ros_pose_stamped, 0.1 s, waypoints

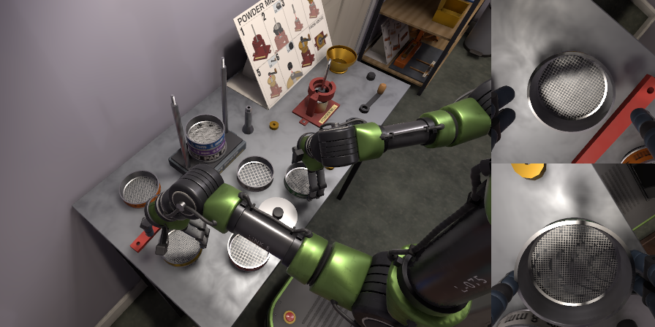R 324 -40 43, 0 0 -100, -86 52 0, 98, tips 0 -57 146, 12 58 147, -12 58 146. L 460 298 72, 0 0 -100, 86 52 0, 111, tips 0 65 145, 12 -63 147, -12 -63 147. Base. Camera 170 432 785, 34 -45 -82, -78 -62 2
right_pose: {position: {x: 0.3244, y: -0.0401, z: 0.0428}, orientation: {x: 0.492, y: -0.871, z: -0.002, w: 0.000}}
right_gripper: {position: 0.0976}
right_thumb: {thumb_x: 0.0000, thumb_y: -0.0565, thumb_z: 0.1456}
right_index: {index_x: 0.0115, index_y: 0.0582, index_z: 0.1470}
right_middle: {middle_x: -0.0115, middle_y: 0.0581, middle_z: 0.1464}
left_pose: {position: {x: 0.4596, y: 0.2979, z: 0.0721}, orientation: {x: -0.491, y: -0.871, z: 0.000, w: 0.000}}
left_gripper: {position: 0.1107}
left_thumb: {thumb_x: 0.0000, thumb_y: 0.0647, thumb_z: 0.1452}
left_index: {index_x: 0.0115, index_y: -0.0630, index_z: 0.1466}
left_middle: {middle_x: -0.0115, middle_y: -0.0632, middle_z: 0.1465}
base: {forward: 0.0000, left: 0.0000, turn_left: 0.000}

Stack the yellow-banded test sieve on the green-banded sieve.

right_pose: {position: {x: 0.3725, y: -0.0179, z: 0.1192}, orientation: {x: 0.492, y: -0.871, z: -0.002, w: 0.001}}
right_gripper: {position: 0.0826}
right_thumb: {thumb_x: 0.0000, thumb_y: -0.0353, thumb_z: 0.1455}
right_index: {index_x: 0.0115, index_y: 0.0402, index_z: 0.1480}
right_middle: {middle_x: -0.0115, middle_y: 0.0381, middle_z: 0.1474}
left_pose: {position: {x: 0.4592, y: 0.2985, z: 0.0718}, orientation: {x: -0.498, y: -0.867, z: -0.001, w: 0.001}}
left_gripper: {position: 0.1119}
left_thumb: {thumb_x: 0.0000, thumb_y: 0.0646, thumb_z: 0.1452}
left_index: {index_x: 0.0115, index_y: -0.0632, index_z: 0.1464}
left_middle: {middle_x: -0.0115, middle_y: -0.0634, middle_z: 0.1464}
base: {forward: -0.0006, left: -0.0004, turn_left: 0.000}
